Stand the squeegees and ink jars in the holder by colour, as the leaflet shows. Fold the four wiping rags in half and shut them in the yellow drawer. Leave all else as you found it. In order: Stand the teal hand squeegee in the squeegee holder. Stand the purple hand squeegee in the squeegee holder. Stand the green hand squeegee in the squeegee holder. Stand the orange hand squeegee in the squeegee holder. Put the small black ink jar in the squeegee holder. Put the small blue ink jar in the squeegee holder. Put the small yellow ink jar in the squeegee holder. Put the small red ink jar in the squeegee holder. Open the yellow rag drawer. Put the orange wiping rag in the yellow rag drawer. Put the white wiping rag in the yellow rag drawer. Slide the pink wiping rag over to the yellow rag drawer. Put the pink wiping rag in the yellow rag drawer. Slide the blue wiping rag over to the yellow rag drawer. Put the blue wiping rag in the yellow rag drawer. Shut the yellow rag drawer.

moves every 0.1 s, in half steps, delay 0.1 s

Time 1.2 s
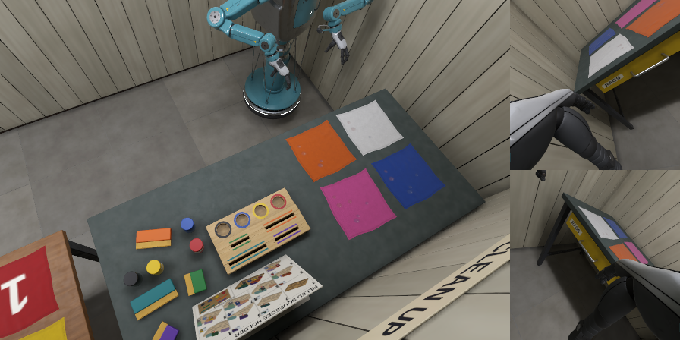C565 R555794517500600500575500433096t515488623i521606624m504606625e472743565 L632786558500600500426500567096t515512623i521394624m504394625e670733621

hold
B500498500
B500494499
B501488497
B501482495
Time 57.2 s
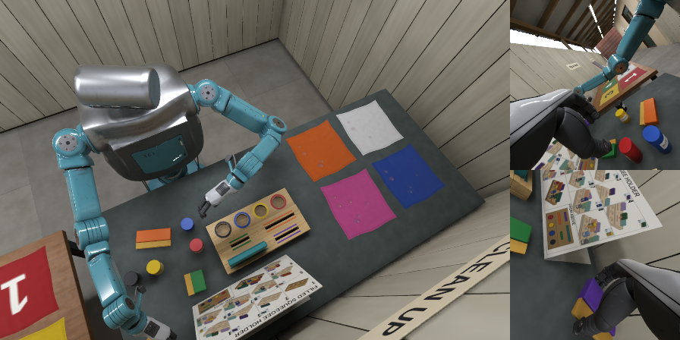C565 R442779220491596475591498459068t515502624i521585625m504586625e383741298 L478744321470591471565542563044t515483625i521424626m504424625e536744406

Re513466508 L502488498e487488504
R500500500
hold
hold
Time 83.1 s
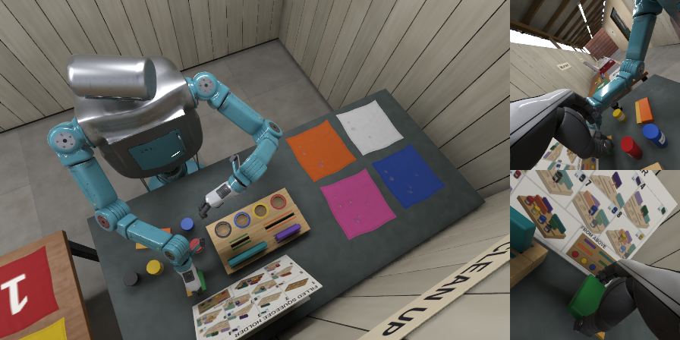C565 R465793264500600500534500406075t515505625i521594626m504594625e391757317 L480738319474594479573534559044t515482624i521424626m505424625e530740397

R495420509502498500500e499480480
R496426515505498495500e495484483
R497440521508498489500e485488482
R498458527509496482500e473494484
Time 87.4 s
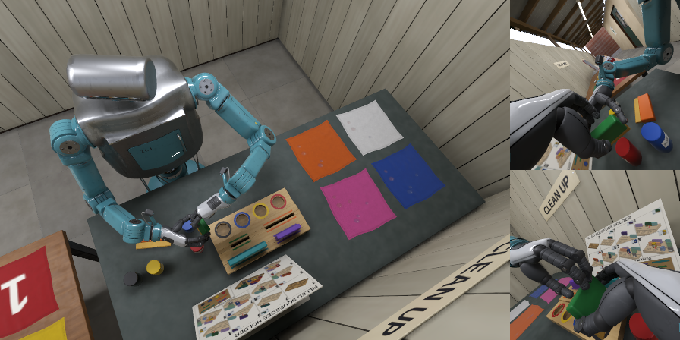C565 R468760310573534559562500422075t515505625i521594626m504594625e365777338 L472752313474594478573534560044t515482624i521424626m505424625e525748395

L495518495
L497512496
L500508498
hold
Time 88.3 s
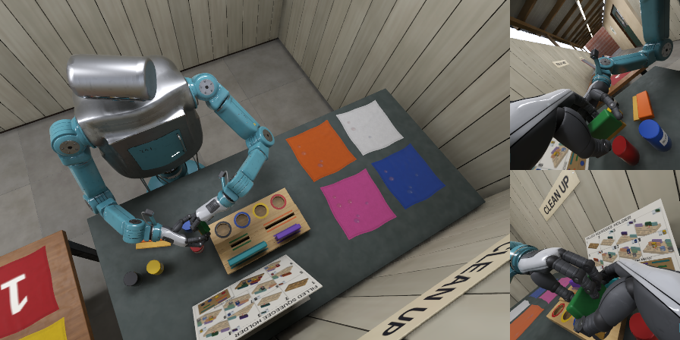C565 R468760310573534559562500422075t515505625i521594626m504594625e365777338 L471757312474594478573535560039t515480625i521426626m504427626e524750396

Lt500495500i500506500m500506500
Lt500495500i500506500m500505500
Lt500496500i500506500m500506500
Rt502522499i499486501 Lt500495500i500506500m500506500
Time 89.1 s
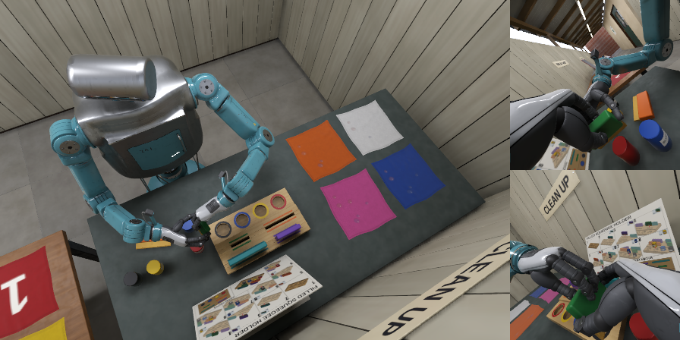C565 R468760310573534559562501422075t515504625i521594626m504594625e365777338 L471756312474594478573535559019t515469625i521435626m504435626e524750396

Lt501494498i500507498m500506499
Lt501488496i499512497m500509498
Lt502483494i499514496m501510497
Li499512496
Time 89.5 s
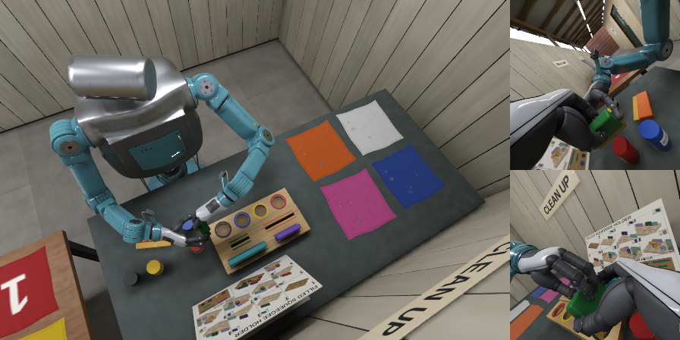C565 R468760310573534559562501422075t516504625i521594626m504594625e365777338 L471756312474594478573535559015t515467624i521437625m504437626e524750396

Lt502483494
Li499512496
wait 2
Rt500511500i500493501m500496500
Rt501500500i500499500m500499500
Rt500499500i500501500m500501500
Rt500499500i500502500m500502500
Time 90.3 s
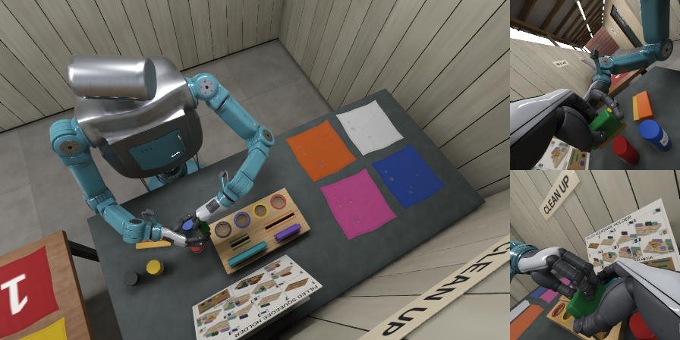C565 R468760310573534559562501422077t516503624i521595626m504595625e365777338 L471757312474594478573535559015t515467624i521437625m505437626e524750396

Rt500499500i500502500m500503500
Rt500498500i500503500m500503500
Rt500489499i500507499m500508500
Ri500507499
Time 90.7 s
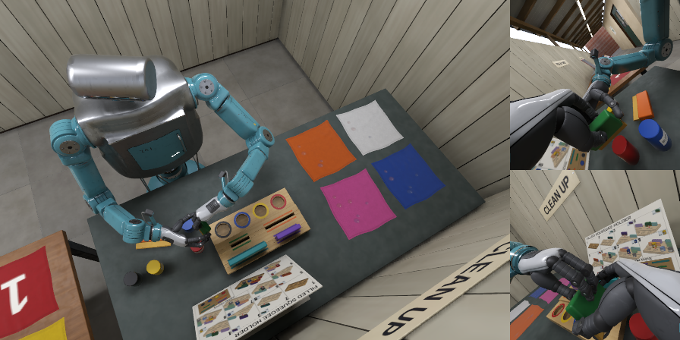C565 R468759310573534559562500422083t516501624i521598626m504598625e365777338 L471757312474594478573534560015t516467624i520438625m505438626e524750396

Rm500504500
Rt499497500i501500500
Ri500499500
hold
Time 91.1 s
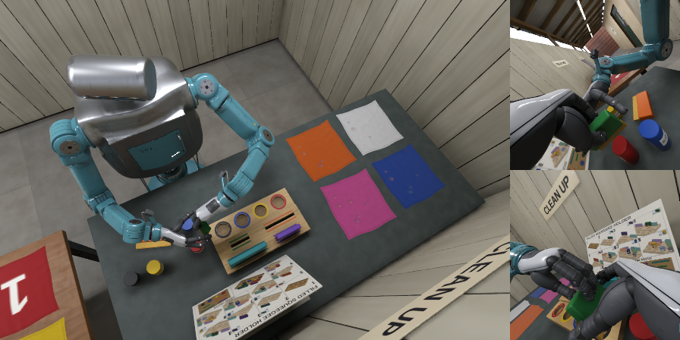C565 R468760310573534559562500422096t515490624i521603625m504603625e365777338 L471757312474594478573534560015t516467624i520438625m505438626e524750396

hold
hold
R496498499
R491496493
R484492486
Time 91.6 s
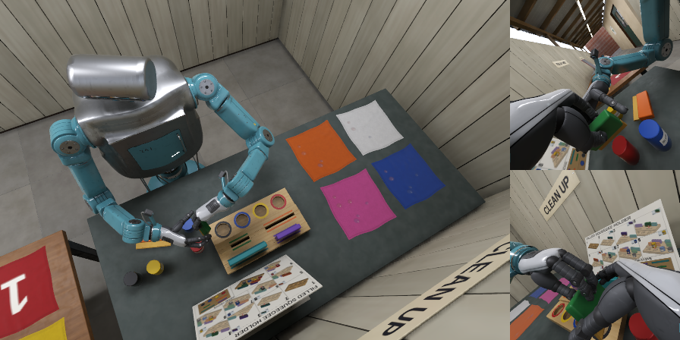C565 R468759310573534559562500422096t515491624i521603625m504603625e364777338 L471757312474594478573535560015t516467624i520438625m505438626e524750396

R476488480
R468486475 Lt500482494m500507497
R461486474498500502500i500499501 L500500500500498500500
R460488476497502507500 L504500499500494500500
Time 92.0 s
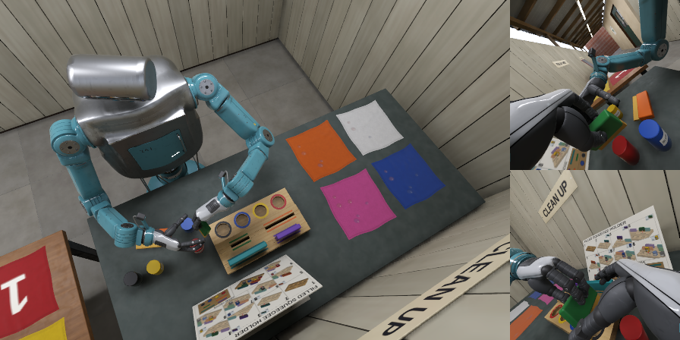C565 R462757305573534559562500422096t515491624i521603625m504603625e361776336 L471757312474594478572535560015t515467624i520438625m505438626e524750396

R460490480496504511500 L510502498502488500500
R463496486494506515500 L516502497506480499500
R466502491493510519500t500501500m500499500 L519504495508474499500
R467506495490510524500 L523504494508472499500
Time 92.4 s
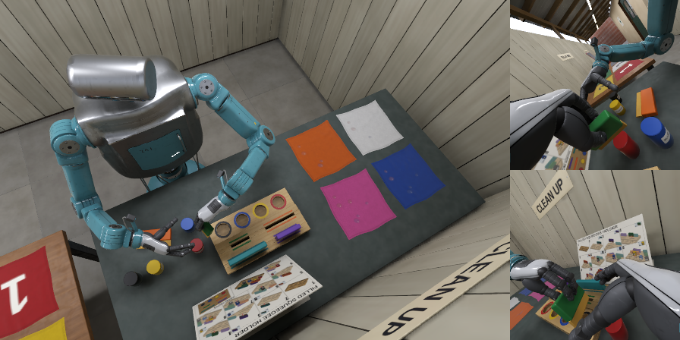C565 R454756301572543554559503419096t515491624i521602625m504603625e355773332 L473757311477595477565532568015t515467624i520438625m504438626e524750397

R465508498490510526500 L526504496508470499500
R467508499490510526500 L528504495508468499500
R467508499490510526500i500499500 L527504494510468498500
R467508499488510526500 L525504494510468498500
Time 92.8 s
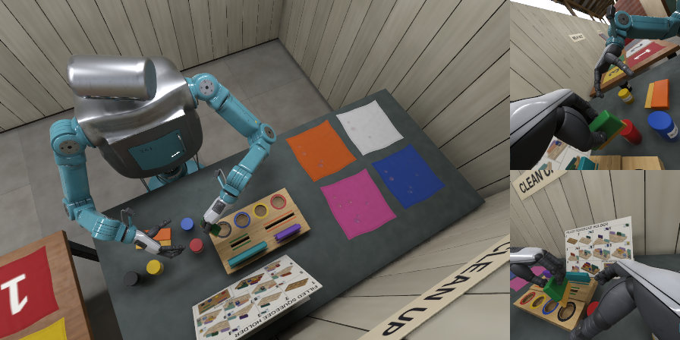C565 R446758300566560545551507414096t515492624i521602625m504602625e350771329 L479758310482596479548527583015t515467624i520438625m504438626e525749399

R467508499488510526500m500499500 L525504494510468498500
R470508501490510526500 L525506494508468499500
R469508499490510526500t500501500 L525504494508468499500
R469508499490510526500 L525504494510468498500
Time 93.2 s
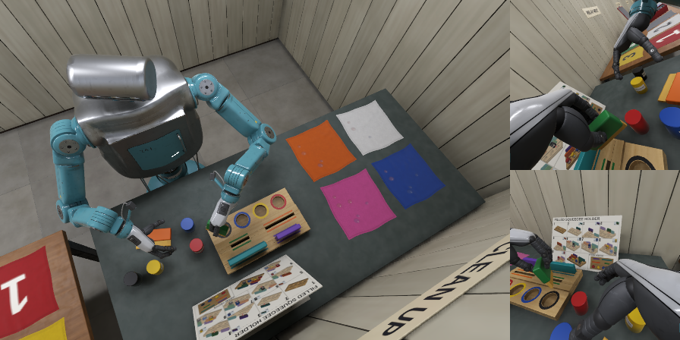C565 R439760300557575535543509410095t515492624i521601625m504602625e347768326 L485759309488598482527521594015t515467624i520438625m504438626e526749399

R467510499490510526500m500499500 L527504494510468498500
R468510501488510526500 L527506494510468496500
R470510501488510526500i500499500 L527506494510468496500
R469508499490510526500 L527504492508468499500
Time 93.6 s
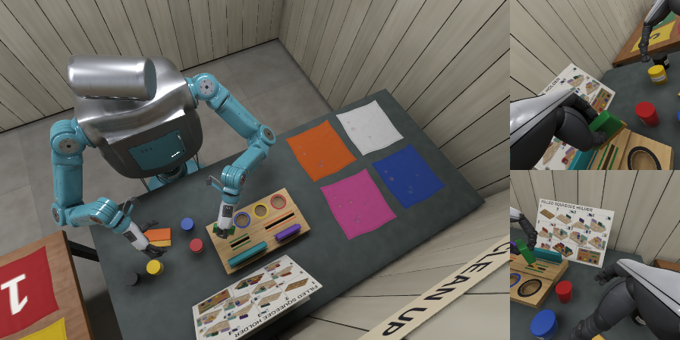C565 R431763299544587524534509406094t515493624i521601625m504601625e346765322 L491761308493599487504514599015t515467624i520438625m504438626e525749397

R469510499490510526500 L525504492508468499500
R469510499490510526500 L525504494510468498500
R469510499490512526500t500501500m500499500 L527504494510468498500
R470510501490510526500e501480480 L527506494510468498500
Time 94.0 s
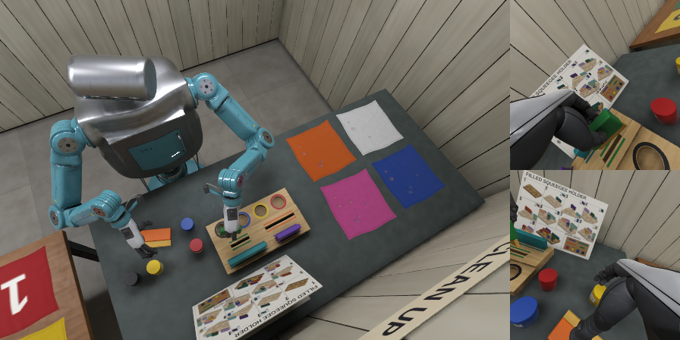C565 R424765299528595514524507403093t515493624i521600625m504601625e346762319 L497761306496600492480507598015t515467624i520438625m504438626e523748393

R470510501490510526500e494470473 L527506494508468497500
R472512501490510524500e488458463 L523508492508472497500
R472516501490510524500e480438451 L521516492508476499500
R472526505491508522500e477442459 L517526491506484499500
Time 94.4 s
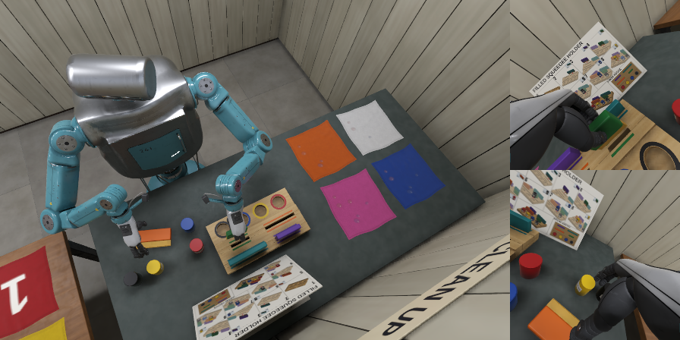C565 R417768298511599504516503401092t515494624i521600625m504600625e345756313 L502763305499600498459501591015t515467624i520438625m504438626e521747389

R475536508494506515500e480462479 L513532490502490500500
R479550518497504509500e480492501 L509540490
R481558521499502506500e478510516 L507544491500498500500
R485556521e479516522 L505540491
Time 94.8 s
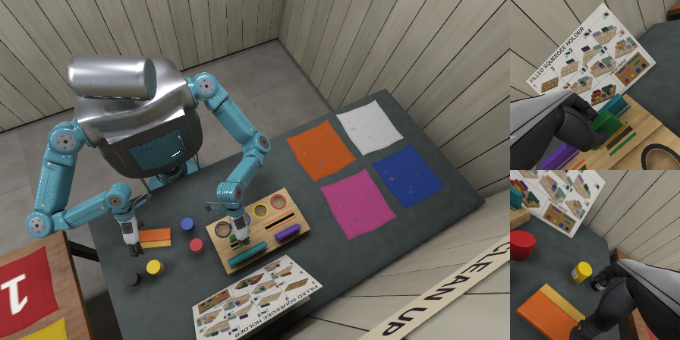C565 R412777301501600500511500401091t515494624i521600625m504600625e341748308 L505771303499600500453500588015t515467624i520438625m504438626e519749388

R489548518e481514519 L503534491
R492534513 L501526496
R497520507 L502514498
R499510504 L502504498
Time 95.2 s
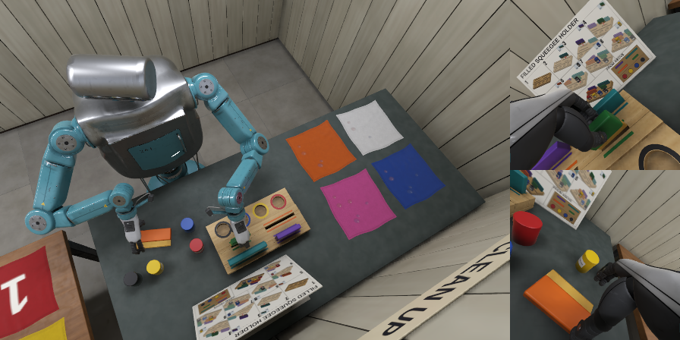C565 R409785304500600500511500401091t515494624i521600625m504600625e337751312 L505778302499600500453500588015t515467624i520438625m504438626e518751389

hold
L500500500
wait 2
L500500500502500498500
L500502498504500497500
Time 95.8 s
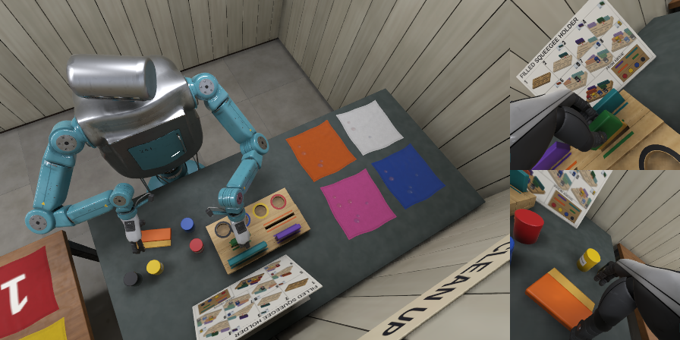C565 R409786304500600500511500401091t515494624i521600625m504600625e336751312 L506778302499600500453500588015t515467624i520438625m504438626e518751389

L499502496504500497500
L499504496504500497500
L500504498505500495500
L500504498
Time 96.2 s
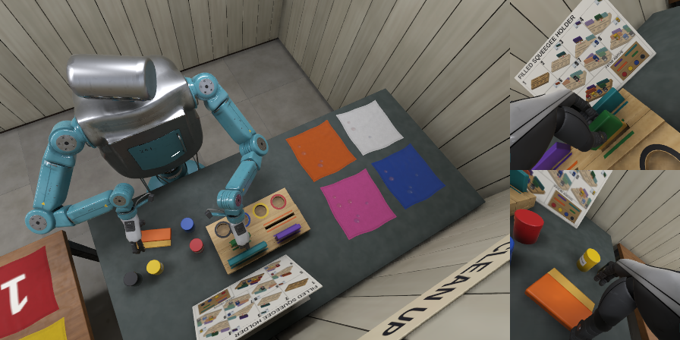C565 R409786304500600500511500401091t515494624i521600625m504600625e336751312 L506779301502600503453498588015t515467624i520438625m504438626e517751388

L500504498
L500506500
L500508500
L500508500
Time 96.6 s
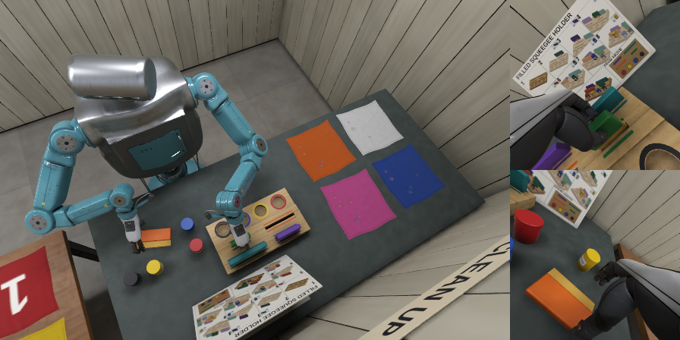C565 R409786304500600500511500401091t515494624i521600625m504600625e336751312 L506780301503600504453498588015t515467624i520438625m504438626e517751387

L500508500
L500508500
L500506500
L500506500
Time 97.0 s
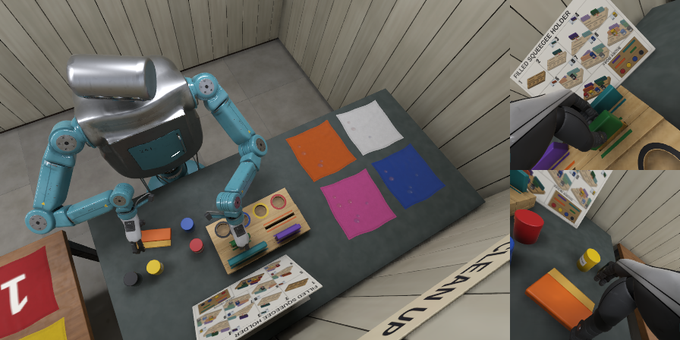C565 R409786304500600500511500401091t515494624i521600625m504600625e336751312 L506782301503600504453498588015t515467624i520438625m504438626e516751388

L500508500
L500508500
L500508500e504496499
L498508500
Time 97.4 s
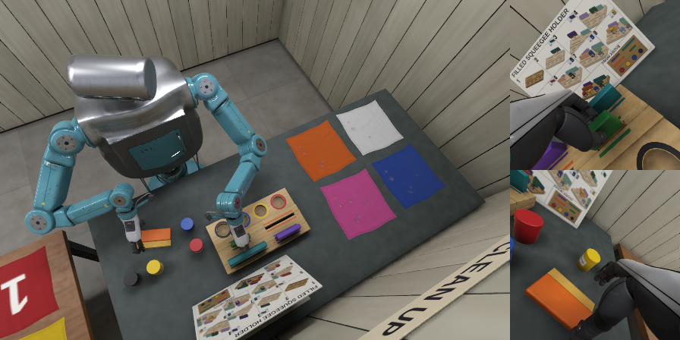C565 R409786304500600500511500401091t515494624i521600625m504600625e336751312 L506783301503600504453498588015t515467624i520438625m504438626e516752388

L500506500
L500506500
L500508500
L500508500
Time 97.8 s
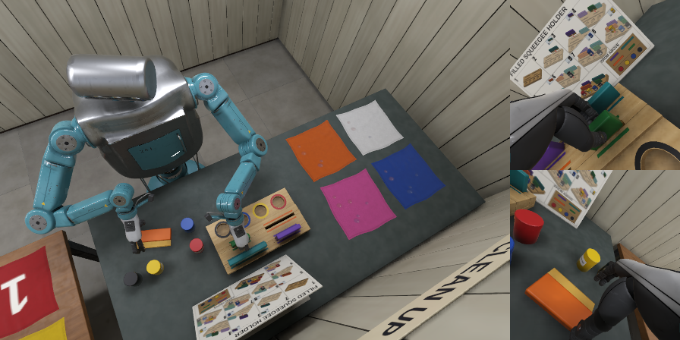C565 R409786304500600500511500401091t515494624i521600625m504600625e336751312 L506785301503600504453498588015t515467624i520438625m504438626e517752388

L500508500
L500508500
L500508500502500500500
L500500500500500500500
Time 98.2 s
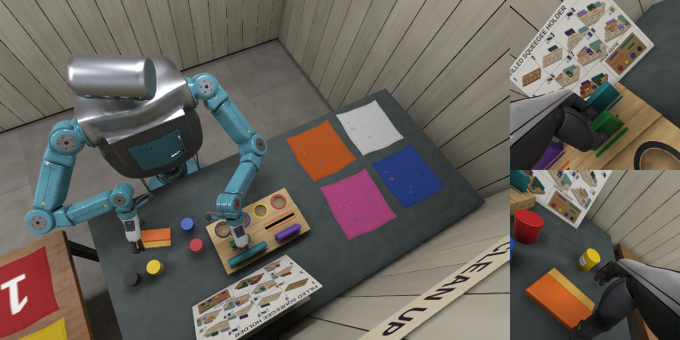C565 R409786305500600500511500401091t515494624i521600625m504600625e336751312 L506786301503600504453498588015t515468624i520438625m504438625e516752388

L500500500500500500500
hold
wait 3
Lt501485495i500509497m500506498
Lt500494498i500504499m500502499
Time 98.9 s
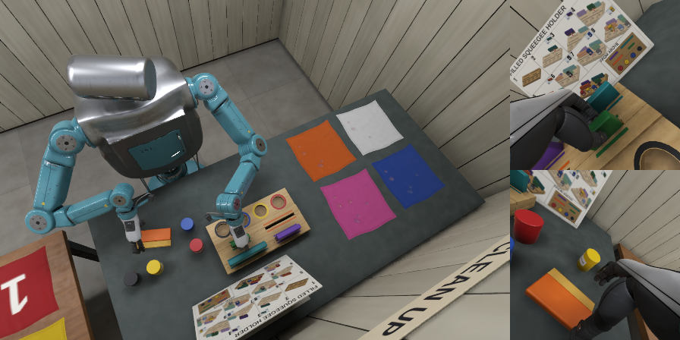C565 R409786304500600500511500401091t515494624i521600625m504600625e336751312 L506786301503600504453498588015t515468624i520438625m504438626e516752388

Lt500501500i500499500m500499500
Lt500501500
Lt500501500i500498500m500498500
Lt500502500i500498500m500498500
Lt500504500i500495500m500495500
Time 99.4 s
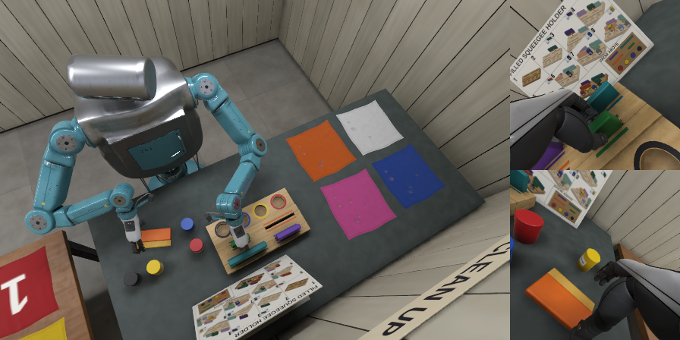C565 R409786304500600500511500401091t515494624i521600625m504600625e336751312 L506786301503600504453498588019t514470624i520436625m504436626e516752388

Lt500507500i500493500m500494500
Li500495500
Lt501503500
hold
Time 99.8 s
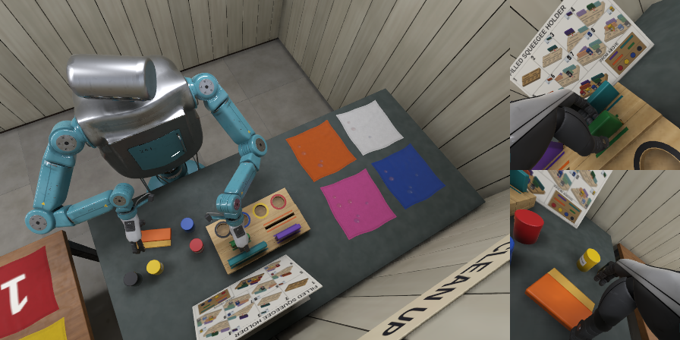C565 R409786304500600500511500401091t515494624i521600625m504600625e336751312 L506786301503600504453498588031t514476624i521430625m504430626e516752388

hold
Li501500500
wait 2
R500502500 L500494500
R500504500 L500486500
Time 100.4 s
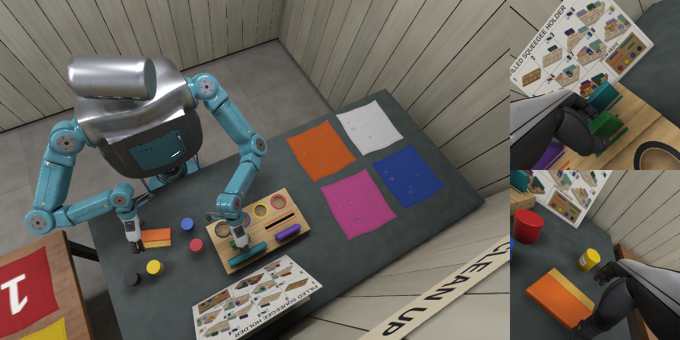C565 R409786304500600500511500401091t515494624i521600625m504600625e336751312 L506786301503600504453498588032t515477624i521430625m504430626e516752388

R500508500 L500470500
R500510500 L498458500t500501500i500499500m500499500
R500514500 L496448501502504500500
R500518498 L490446502502508500500
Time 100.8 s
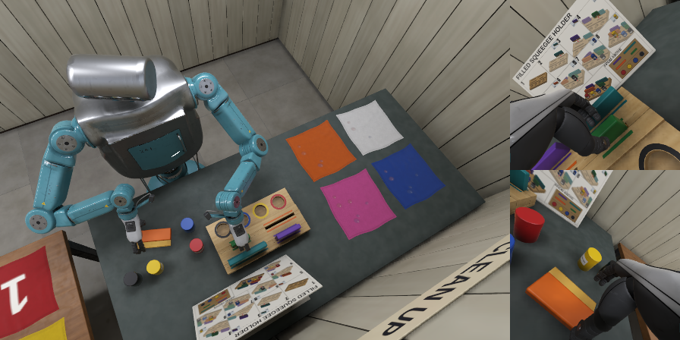C565 R409788304500600500511500401091t515494624i521600625m504600625e336752313 L505779301503600504453498588032t515477624i521429625m504429626e517750387

R500520498 L484450503500516502500t500501500
R500520500 L477458506498524502500t500501500i500499500m500499500
R502520500 L473464508498530502500
R502518500 L469468509498532502500t500501500m500499500
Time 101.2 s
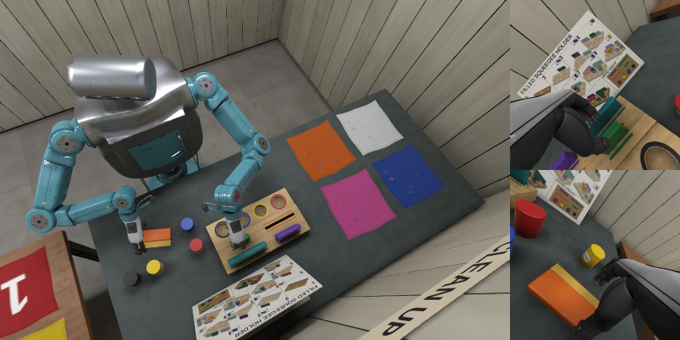C565 R409792304500600500511500401091t515494624i521600625m504600625e335753314 L501769302503600503466498594034t515478624i522429626m504428626e519747385

R500516500 L467470509498532502500t500501500
R500516500 L467470509500534502500t500502500i500499500m500499500
R500514498 L467470509500534500500t500501500
R500512498 L467470509498534502500t500501500i500499500m500499500
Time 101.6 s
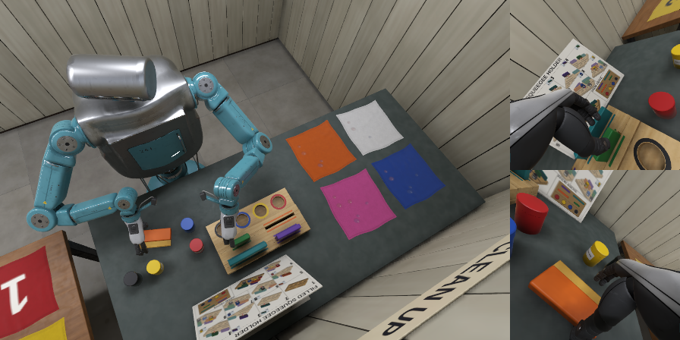C565 R410796304500600500511500401091t515494624i521600625m504600625e335754315 L494762304502600502490498599036t515479624i522428626m504428626e521745386

R500510500 L467470509498534502500
R500510502 L469470509498534502500t500501500i500499500m500499500
R500510502 L469470509498534502500
R500508500 L467470511500534502500t500502500i500498500m500499500
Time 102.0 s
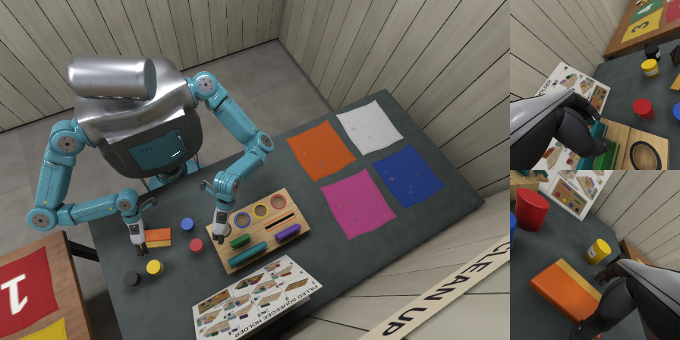C565 R410798304500600500512500401091t515494624i521600625m504600625e335754316 L487756306502600500515500599038t515480624i522427626m504427626e522742385

R500508498 L467470511500532502500
R500508500 L469470509500532502500m500499500
R500506500 L469470509498534502500
R500504500 L467468509498534502500t500501500m500498500
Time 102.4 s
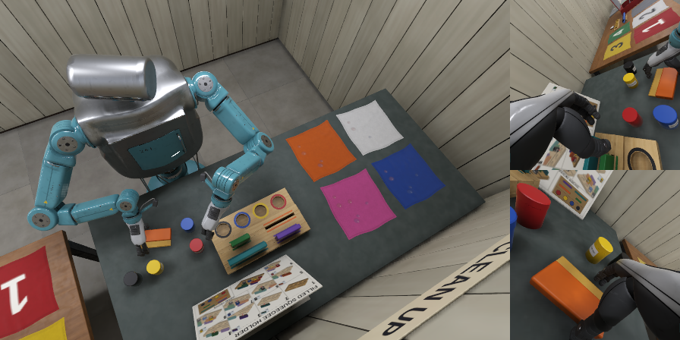C565 R410800304500600500511500401091t515494624i521600625m504600625e334755316 L481749308501600500539500592041t515481624i522425626m504426626e522740382

R500504500 L467470509498534502500
R500504500 L467470509500534502500i499499500
R500504500 L469470509500534502500t501501500
L469472509498532502500i500499500
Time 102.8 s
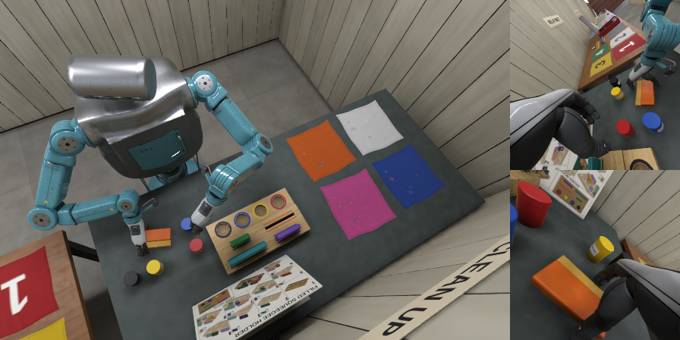C565 R410801304500600500512500401091t515494624i521600625m504600625e334755317 L473742310499600499561502579042t515482624i521425626m504424626e520736379

R500502500 L473474506498528502500
R500502500 L477478506500524502500
L483484505500518500500
L488492504500510500500
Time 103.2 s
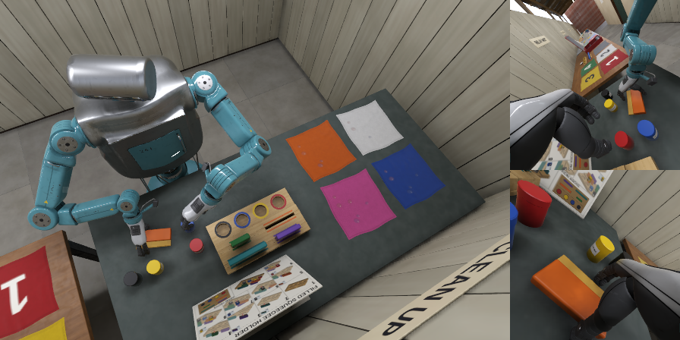C565 R410801304500600500512500401091t515494624i521600625m504600625e334755317 L468737311497600498576503565043t515482624i521424626m504424626e518733375

L496496501500504500500
L500498500
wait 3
Rt500504500i500497500m500497500
R500500500t500506500i500495500m500495500
Rt500506500i500495500
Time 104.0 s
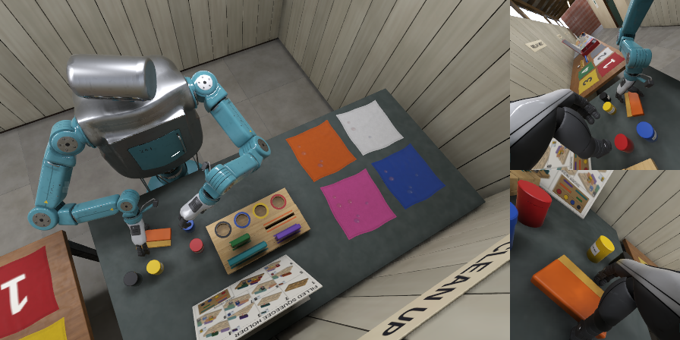C565 R410801304500600500512500401090t515495624i521599625m504600625e334755317 L467736312497600498578503563043t515482624i521424626m504424626e517732374

Rt500506500i500495500m500495500
Rt500506500i500495500m500495500
Rt500507500i500495500m500495500
Rt500501500i500495500m500495500
